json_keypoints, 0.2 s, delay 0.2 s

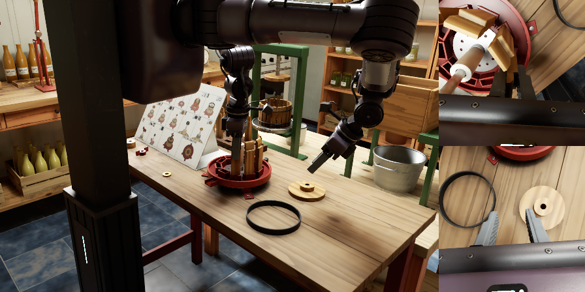R 372 -312 132, -15 54 -83, 97 26 0, 39. L 293 -93 124, -1 0 -100, -85 -52 1, 13. Base. Camera -487 -757 564, 67 64 -38, 69 -73 1
{"right": {"points": [389.1, -376.8, 231.2, 343.0, -319.9, 131.6, 400.4, -304.6, 131.5]}, "left": {"points": [294.0, -92.6, 243.9, 278.5, -101.5, 124.0, 307.0, -84.0, 123.7]}, "base": [0.0, 0.0, 0.000]}

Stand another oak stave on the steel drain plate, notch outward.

{"right": {"points": [388.9, -376.8, 230.7, 342.6, -319.9, 131.1, 400.1, -304.6, 130.9]}, "left": {"points": [293.4, -92.0, 239.7, 272.8, -104.2, 120.0, 311.5, -80.4, 119.5]}, "base": [-0.1, 0.1, 0.000]}
